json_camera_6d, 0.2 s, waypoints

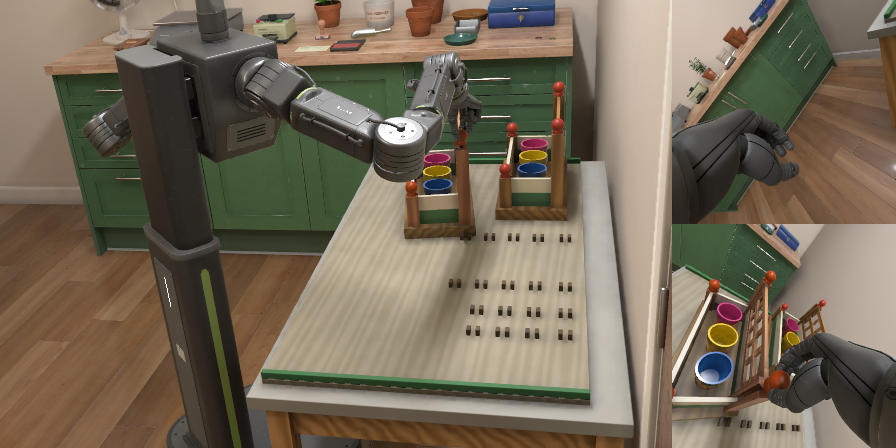R 280 -203 1882, 8 89 44, 58 -40 71, 21, tips 12 23 104, 19 56 105, 6 56 105, -9 36 47, -18 35 43. L -325 -258 2435, 8 89 44, -53 42 -74, 16, tips 12 -25 105, 20 -53 106, 5 -54 105, -8 -34 56, -18 -33 50. Base. Camera 910, -10 -90 -43
{"right": {"position": [0.280, -0.203, 1.882], "rotation": [-0.813, -0.201, 0.547, 0.578, -0.404, 0.709], "gripper": 0.021, "thumb": [0.012, 0.023, 0.104], "index": [0.019, 0.056, 0.105], "middle": [0.006, 0.056, 0.105], "ring": [-0.009, 0.036, 0.047], "little": [-0.018, 0.035, 0.043]}, "left": {"position": [-0.325, -0.258, 2.435], "rotation": [0.847, 0.176, -0.502, -0.526, 0.415, -0.742], "gripper": 0.016, "thumb": [0.012, -0.025, 0.105], "index": [0.020, -0.053, 0.106], "middle": [0.005, -0.054, 0.105], "ring": [-0.008, -0.034, 0.056], "little": [-0.018, -0.033, 0.050]}, "base": [0.000, 0.000, 0.000]}

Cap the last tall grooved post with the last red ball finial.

{"right": {"position": [0.281, -0.199, 1.886], "rotation": [-0.812, -0.201, 0.547, 0.578, -0.404, 0.709], "gripper": 0.005, "thumb": [0.014, 0.044, 0.097], "index": [0.017, 0.044, 0.102], "middle": [0.006, 0.045, 0.101], "ring": [-0.009, 0.035, 0.047], "little": [-0.018, 0.035, 0.043]}, "left": {"position": [-0.325, -0.258, 2.435], "rotation": [0.847, 0.176, -0.502, -0.526, 0.416, -0.741], "gripper": 0.015, "thumb": [0.012, -0.025, 0.105], "index": [0.020, -0.053, 0.106], "middle": [0.004, -0.054, 0.105], "ring": [-0.008, -0.034, 0.055], "little": [-0.018, -0.033, 0.050]}, "base": [0.000, 0.000, 0.000]}
